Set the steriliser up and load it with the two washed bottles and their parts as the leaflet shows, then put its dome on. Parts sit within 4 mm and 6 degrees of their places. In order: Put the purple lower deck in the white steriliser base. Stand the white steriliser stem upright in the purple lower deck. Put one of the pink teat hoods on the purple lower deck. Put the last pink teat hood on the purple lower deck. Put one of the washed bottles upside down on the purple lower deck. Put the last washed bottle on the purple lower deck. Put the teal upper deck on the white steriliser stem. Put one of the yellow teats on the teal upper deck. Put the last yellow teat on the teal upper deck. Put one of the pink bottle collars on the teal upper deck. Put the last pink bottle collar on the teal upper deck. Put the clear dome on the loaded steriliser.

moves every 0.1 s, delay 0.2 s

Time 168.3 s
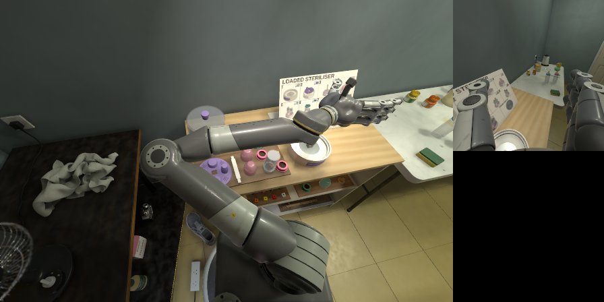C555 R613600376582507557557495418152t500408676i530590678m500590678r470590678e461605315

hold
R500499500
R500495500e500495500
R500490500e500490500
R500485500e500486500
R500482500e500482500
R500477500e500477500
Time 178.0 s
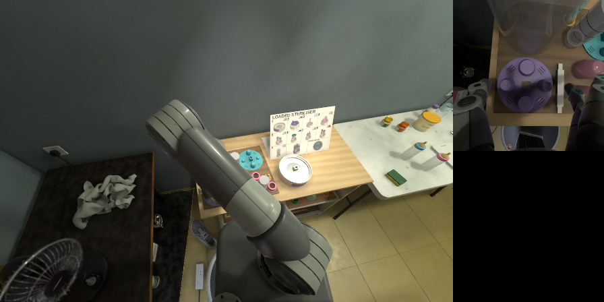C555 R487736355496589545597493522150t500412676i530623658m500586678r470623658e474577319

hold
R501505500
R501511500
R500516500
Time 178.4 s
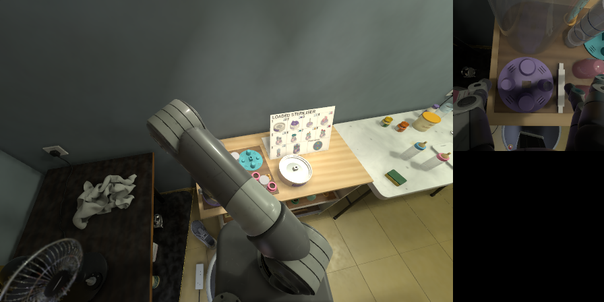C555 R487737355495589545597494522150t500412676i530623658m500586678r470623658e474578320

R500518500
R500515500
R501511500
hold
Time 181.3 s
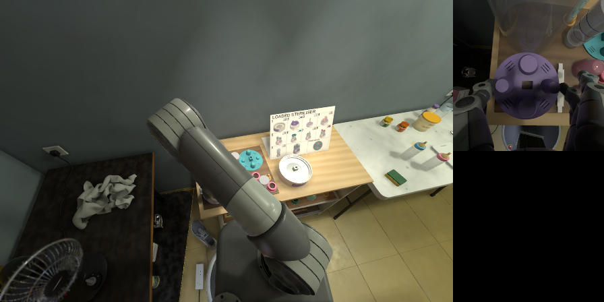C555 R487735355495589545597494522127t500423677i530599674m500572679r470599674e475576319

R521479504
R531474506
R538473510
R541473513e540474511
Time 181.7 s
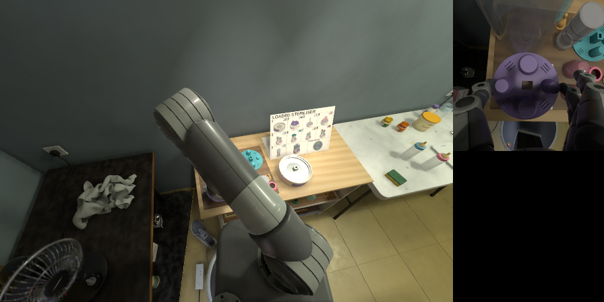C555 R496726357495589545597494522127t500423677i530594676m500572679r470594676e483567322

R542474516e542475509
R542475519e544476507
R542476521500499500500e545477505
R542477521e546478502
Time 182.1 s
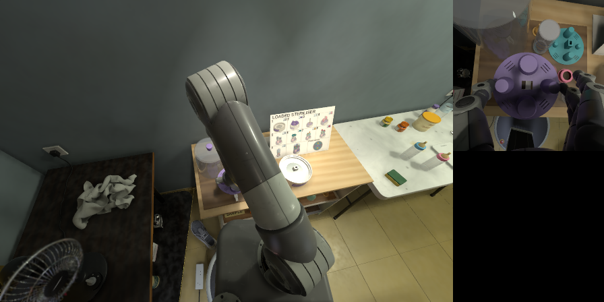C555 R514715364495589545597494522127t500422677i530594676m500572679r470594676e502556326

R543478520e546480499
R543479518e546482496
R546481514e546484495
R548484510e545487495
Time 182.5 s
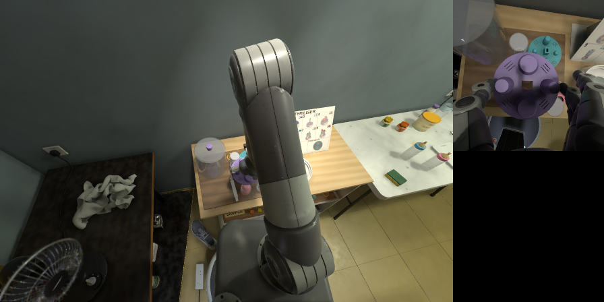C555 R533705373495589545597494523127t500422677i530594676m500572679r470594676e522547326

R549487505e544490495
R550491499e542493495
R551495492e539497496
R550499487e536500497
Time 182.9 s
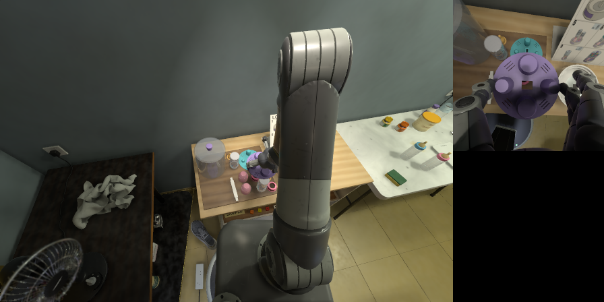C555 R558699374495589545597494523127t500422677i530594676m500572679r470594676e541543324

R549504484499500500500e534504500
R547509482e533509503
R544516482e532516509
R540524484e530524517
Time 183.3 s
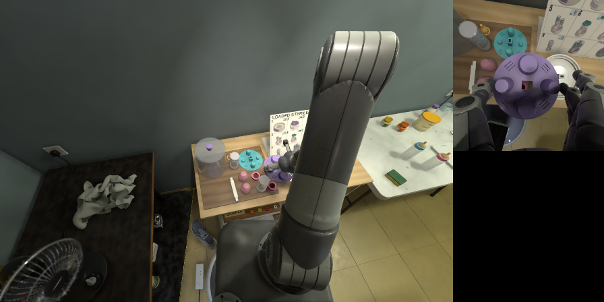C555 R577701368495590544597494524127t500422677i530594676m500572679r470594676e557545324

R530531488500500500500e525531523
R519534492e520534524
R510528496e512528520
R503518498e505518513
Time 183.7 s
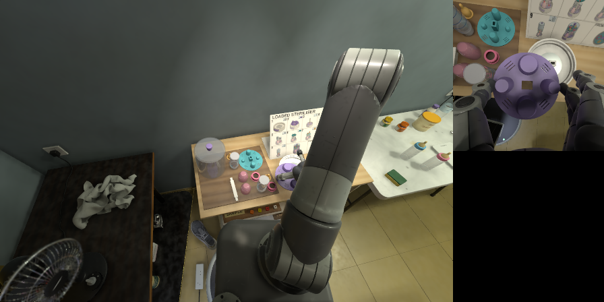C555 R590714363494590544597494524127t500423677i530594676m500572679r470594676e569557332

R500508499e501509506
Re500503502
R500499500
hold
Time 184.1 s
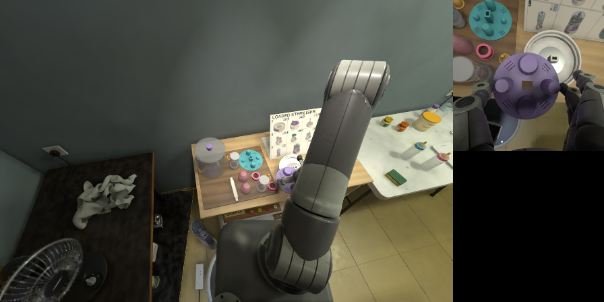C555 R591719362495590544597494524127t500423677i530594676m500572679r470594676e570562336

R501499502
R505499508
R510500516500499500500
R516500526e505504500
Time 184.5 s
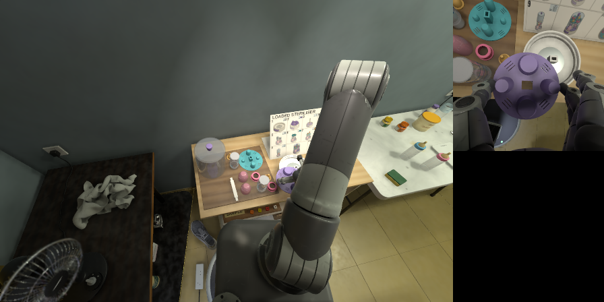C555 R592719364495590544597494524127t500423677i530594676m500572679r470594676e571562336

R520500534500498500500e505506502
R522499538500498499500
R523500537500498499500
R519505531
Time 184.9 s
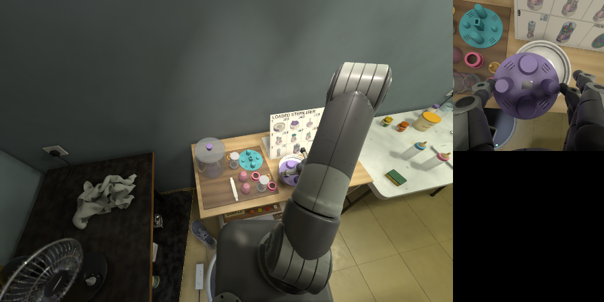C555 R600719378494590544596494526127t500423677i530594676m500572679r470594676e574564336

R514511522
R507514512
R502515504
R500512500
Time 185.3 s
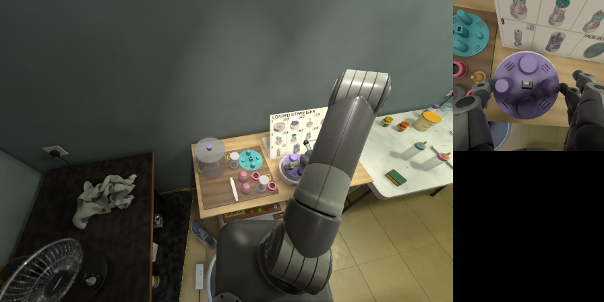C555 R606725388493590544596494528127t500423677i530594676m500572679r470594676e578571339

R499510499
R499512500e499511507
R500515500e499515508
R500514500
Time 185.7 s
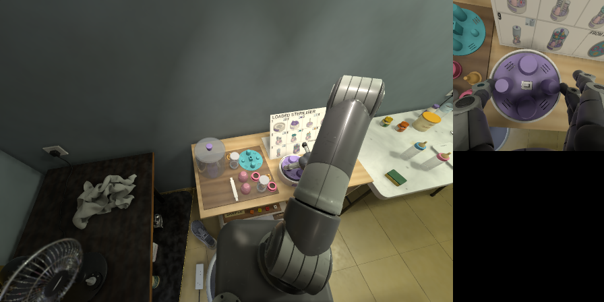C555 R606729388494590544596494527127t500422677i530594676m500572679r470594676e579576342

R500511499
R500506500
hold
hold
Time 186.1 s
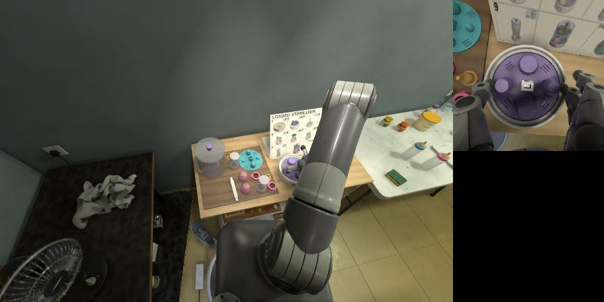C555 R606734388494590544596493527127t500422677i530594676m500572679r470594676e579580343

Rt500513502m500482502
Rt500504501m500494501
Rt500499500m500501500
Rt500498500m500502500
Rt500498500m500502500
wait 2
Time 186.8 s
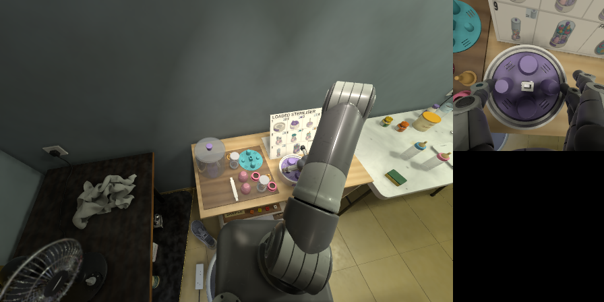C555 R606734388494590544596493527133t500419676i530594676m500575679r470594676e579580343

Ri500513494m500504500r500513494
R500498500t500499500i500517491m500505500r500517491
R500494500i500519488r500519488
R500490500i500516489m500502499r500516489
R500485499t500499499i500513490r500513490
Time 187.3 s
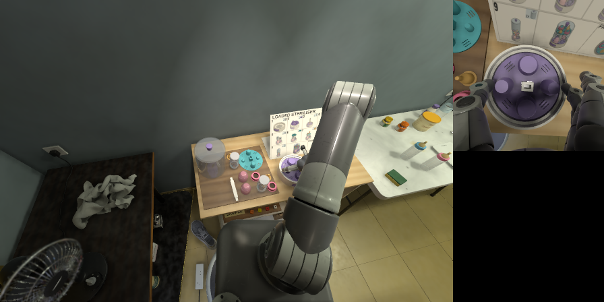C555 R606733388494590544596493527139t500418676i530610668m500580679r470610668e579579343

R500482499500499500500t500499500i500508493r500508493
R500484500i500504496r500504496
R500489501i500503498r500503498
R499495500
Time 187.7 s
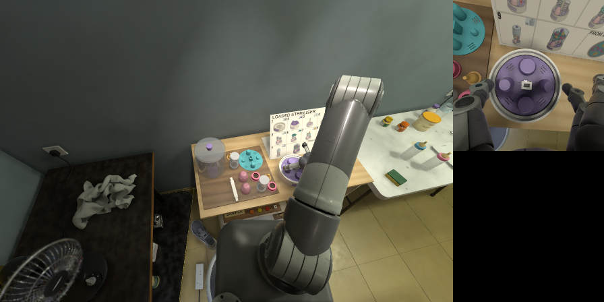C555 R606726388494589544596493528141t500417676i530623658m500581678r470623658e578573340

hold
hold
hold
R496497498500498499500t500508500m500491500
R490493496500495499500t500512500m500488500
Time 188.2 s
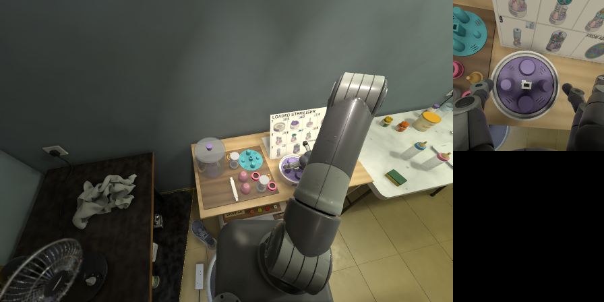C555 R606725388494590544596493528141t500417676i530625657m500581678r470625657e578572339

R483489494500490498500m500488500
R479487492500486497500t500507499m500488500e484487499
R477488491500483496500t500505499m500487500
R476490490500482496500t500505499m500488500
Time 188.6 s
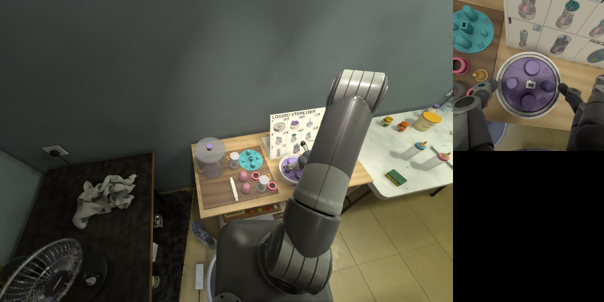C555 R601721386491590543592490538117t500428676i530625657m500568678r470625657e573567339

R476491490500482496500t500507500m500488500
R477493489500482496500t500509500m500488500
R478494489500482496500t500510500m500488500
R478495490500482497500t500510500m500488500
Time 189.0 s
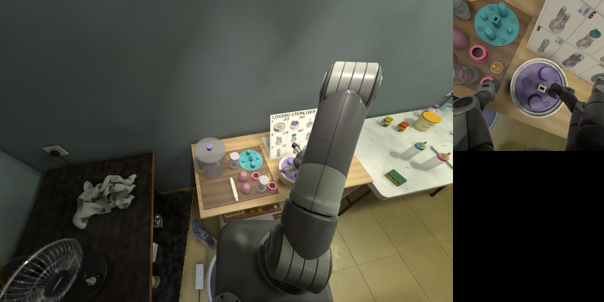C555 R590717382486590541577484562095t500434676i530625657m500553678r470625657e567562338

R479496490500482497500t500510500m500488500
R480497489500482496500t500509500m500488500
R481496490500482496500t500510500m500488500e484495500
R480496491500482496500t500512500m500488500
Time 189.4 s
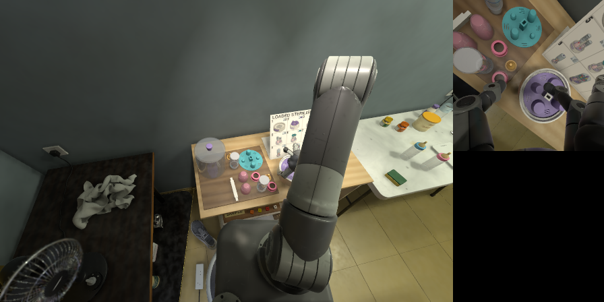C555 R580715377481591536556480580069t500445676i530625657m500538678r470625657e562559337

R480497491500481496500t500512500m500495500
R481498490500482496500t500512500m500495500
R482498490500482496500t500512500
R481497491500482496500t500512500m500498500
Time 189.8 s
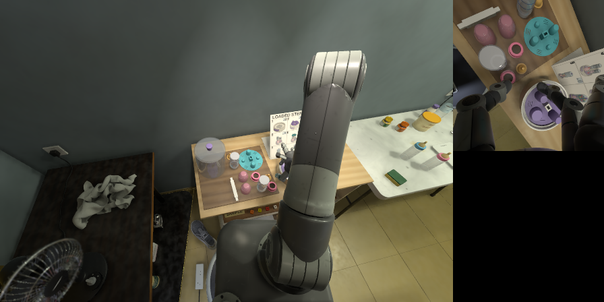C555 R571713372477592530526476593043t500460676i530625657m500526678r470625657e555557337

R481497491500482496500t500501500m500498500
R482498491500482496500t500507498i500498502m500488496r500498502
R482498490500482496500t500504500i500500499m500501500r500500499
R482498491500482496500m500503501
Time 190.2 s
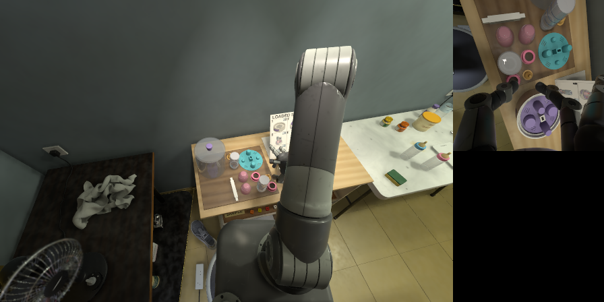C555 R564712368476594525501475597033t500467676i530625657m500523678r470625657e549555336

R481498492500482496500t500503501i500501499r500501499
R481499492500482496500t500506498i500501499m500490497r500501499e480497498
R481500491500482496500t500502500i500503497m500501500r500503497
R481500492500482496500i500505496r500505496
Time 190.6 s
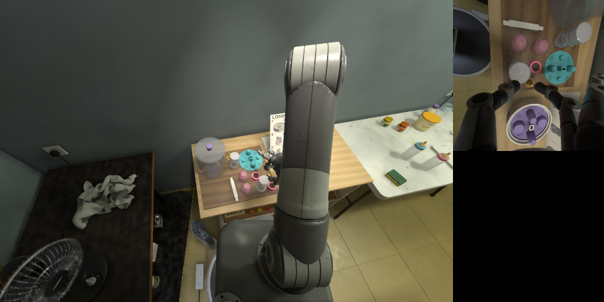C555 R555711364475595519473475593027t500472676i530621660m500523678r470621660e541553334

R481500493500482496500i500505496r500505496
R480500493500482496500
R480501494500482496500
R480502494500482496500i500501499
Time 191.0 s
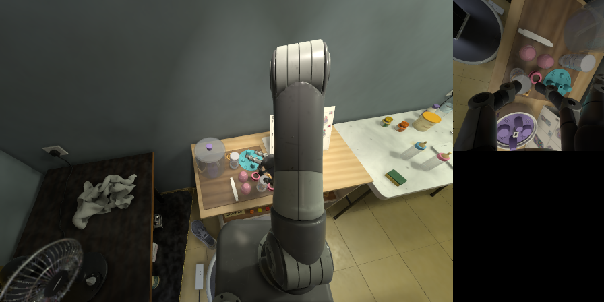C555 R547711360477597512447477581026t500474676i530624657m500523678r470624657e534552333

R479503495501482496500
R478504496501482496500r500502498
R479506497500483495500
R479507498500482495500
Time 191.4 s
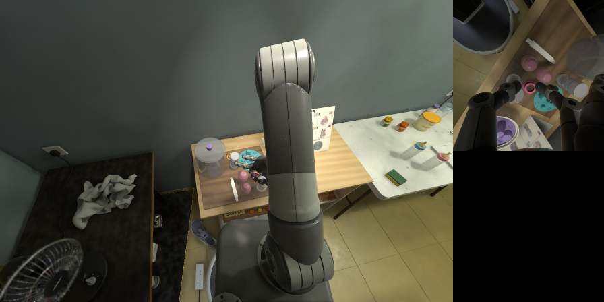C555 R538713358481598507425480563027t500474676i530623658m500524678r470623658e526552331

R478508501500482496500
R479510502500482496500
R481513505501482496500
R481514507501482496500
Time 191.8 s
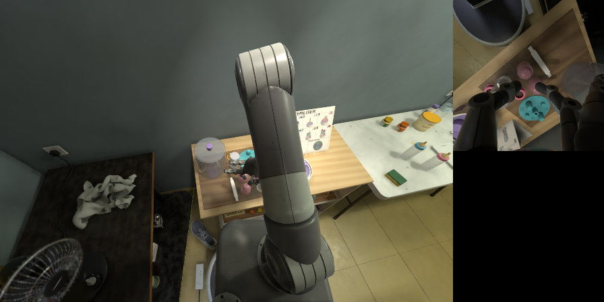C555 R528716357486599503409486540027t500474676i530623658m500524678r470623659e516555331

R482515509500482496500
R483517510500482495500
R483519511501483496500
R483520510501483496500
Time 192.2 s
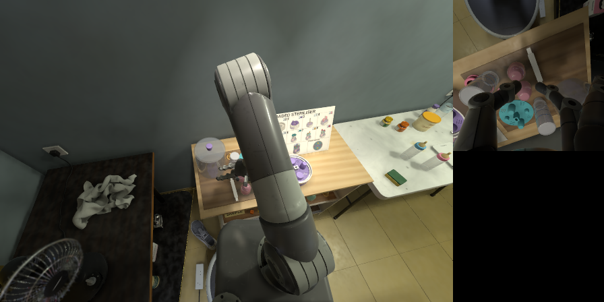C555 R520723361492600500401492513027t500474676i530623658m500524678r470623659e505562333

R484521509501483496500
R486520508501485496500
R490517506501489498500
R495512503501493499500
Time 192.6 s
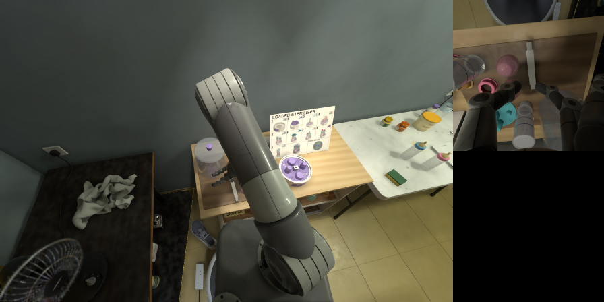C555 R513732365498600500401498487027t500474676i530623658m500524678r470623659e496572334

R499506501500497499500
hold
R500500500
hold
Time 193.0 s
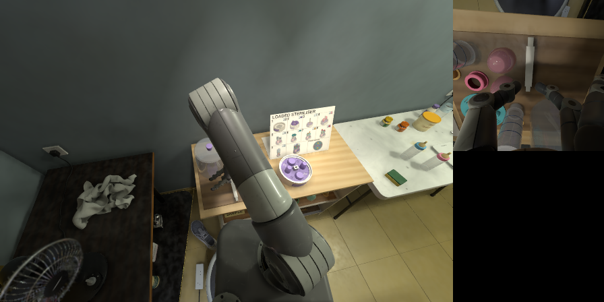C555 R511736366501600500403501478027t500474676i530623658m500524678r470623659e493575335

hold
hold
R499506500
R499513500
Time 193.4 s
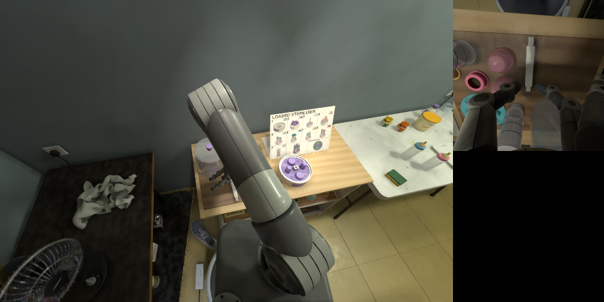C555 R511736366501600500402501478027t500474676i530623658m500524678r470623659e494575335

R500518500
R500521501
R500521500
R500519500
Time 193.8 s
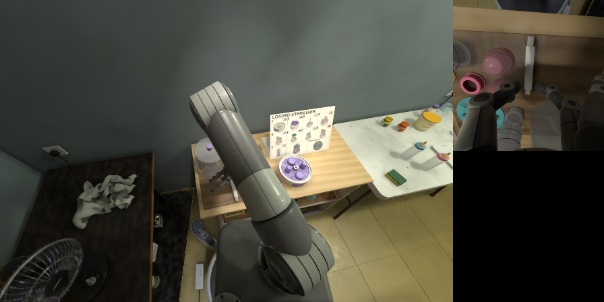C555 R511744366501600500402501478027t500474676i530623658m500524678r470623659e495581339

R500514500
R500509500
R500504500
hold
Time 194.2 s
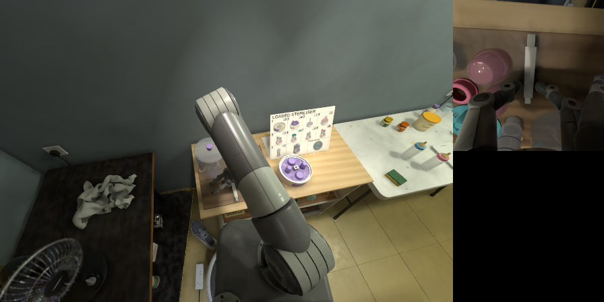C555 R511750366501600500402501478027t500474676i530623658m500524678r470623659e496587342

R500500500
hold
Rt500504500m500497500r500502498
Rt500505500m500496500
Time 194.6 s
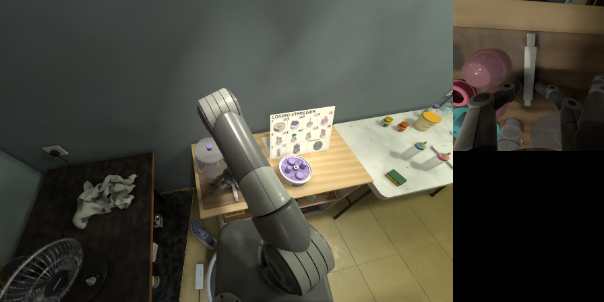C555 R511751366501600500402501478027t500474676i530623658m500524678r470623659e497587343

Rt500505500m500496500
Rt500505500m500496500
Rt500505500m500496500
Rt500504499i500501499m500493498
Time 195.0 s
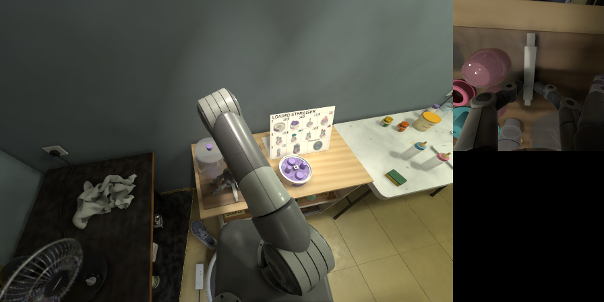C555 R511751366501600500402501478017t500479676i530623658m500520678r470622659e497587343

Rt500515494i500498502m500477490r500499500
Rt500524488i500494505m500463480r500495504
R500499500t500524488i500491507m500465481r500493506
R500493499i500491507m500465482r500494504
R497486496500502500500t500523490i500494504r500495503
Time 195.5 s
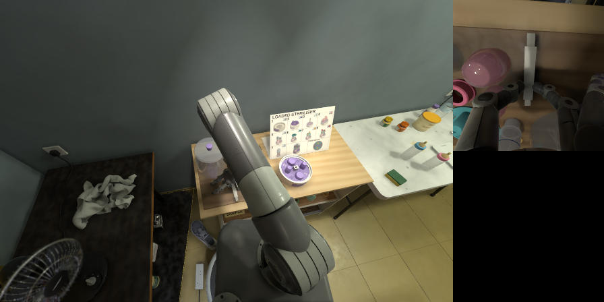C555 R511751366501600500402501478013t500481675i530616665m500518677r470614666e497587343

R489485486500506500500i500498502m500464481r500495503
R481489475500510500500r500492505
R475493469500514500500i500501499r500492505
R473497467500516500500i500499501r500493504
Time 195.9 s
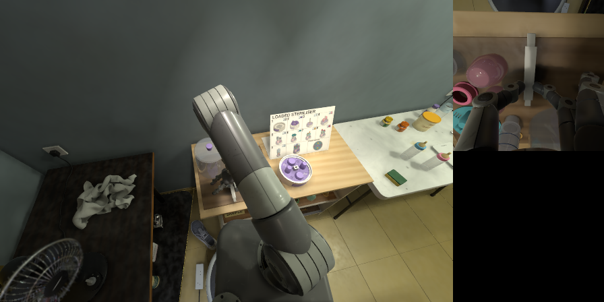C555 R506745360501600500401501486013t500481675i530608670m500518677r470608670e494580339

R475504470500514500500i500496502
R479509474500512500500e481507491
R485513482500508500500i500498501r500497501e470514486
R491514491500504500500i500496502e477516491
